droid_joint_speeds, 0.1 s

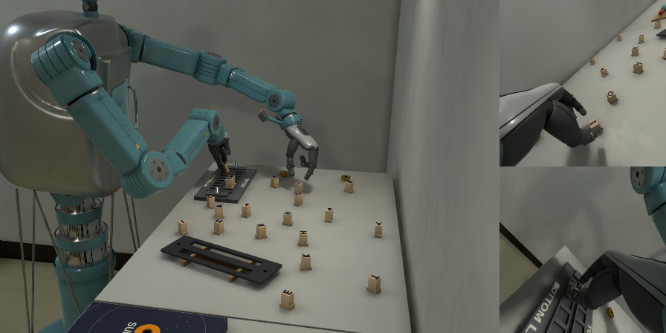R joints 39 5 -61 99 31 -58 -11, 404 142 47, 18 18 -97, 23 95 22, 4, tips 15 32 124, 16 57 125, 7 44 63. L joints 81 18 -91 60 90 -37 7, 622 30 56, -15 -21 -97, -82 57 0, 19, tips 15 -23 124, 16 -71 125, 6 -44 74. Torso joints 267. Base. Camera 460 -1396 564, 1 95 -32, 100 -2 0

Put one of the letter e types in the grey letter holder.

[0.21, -0.20, 0.00, -0.29, 0.18, -0.36, 0.05, 1.00, 0.000, 0.000, 0.000, 0.000, 0.000, 0.000, 0.000, 0.000, 0.000, 0.00, 0.00, 0.01, -0.01, 0.01, 0.00, -0.02, 0.80, 0.000, 0.000, 0.000, 0.000, 0.000, 0.000, 0.000, 0.000, 0.000, 0.000, 0.000, 0.000, 0.00]
